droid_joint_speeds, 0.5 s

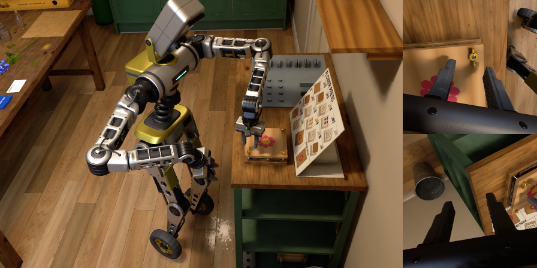R joints 63 77 -73 123 -86 55 18, 388 -217 129, 22 49 -84, -42 83 38, 46. L joints 96 14 -107 93 95 -74 -6, 424 11 105, 0 0 -100, -99 -13 0, 40. Torso joints 463. Base. Camera 970 -1070 1253, -44 60 -67, 84 53 -8

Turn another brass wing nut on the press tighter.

[0.00, 0.01, 0.00, 0.00, 0.00, 0.00, 0.00, 0.58, 0.08, 0.24, -0.09, 0.07, 0.04, 0.05, 1.56, 0.63, -0.001, 0.000, 0.000, 0.000]
